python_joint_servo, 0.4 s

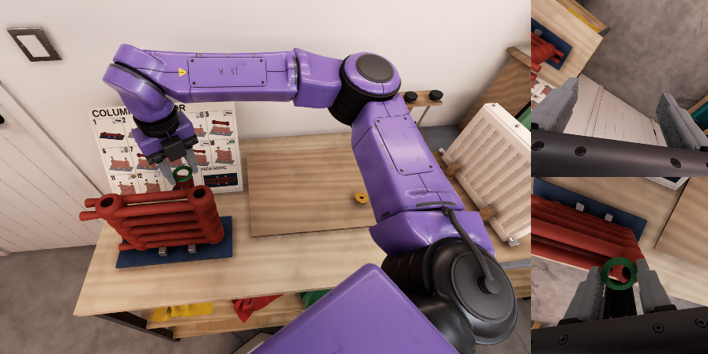R joints 105 29 88 95 64 117 24, 488 -72 294, -1 -1 -100, 5 -100 1, 41. L joints 169 1 -19 86 33 -100 12, 469 372 460, 0 0 -100, 0 100 0, 94. Torso joints 835. Base. Head -33 52. Camera 114 -41 695, 52 -34 -78, -54 -84 0
right.servo_j([1.836, 0.512, 1.540, 1.659, 1.123, 2.045, 0.412])
right.gripper.move(0.041)
left.servo_j([2.956, 0.025, -0.330, 1.509, 0.572, -1.742, 0.203])
left.gripper.move(0.094)
torso.move(0.835)
base.move(0.000, 0.000, 0.000)
head.move(-0.574, 0.902)

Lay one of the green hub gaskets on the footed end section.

right.servo_j([1.875, 0.102, 1.553, 1.199, 1.130, 2.096, 0.339])
right.gripper.move(0.030)
left.servo_j([2.956, 0.026, -0.330, 1.506, 0.574, -1.746, 0.205])
head.move(-0.572, 0.901)
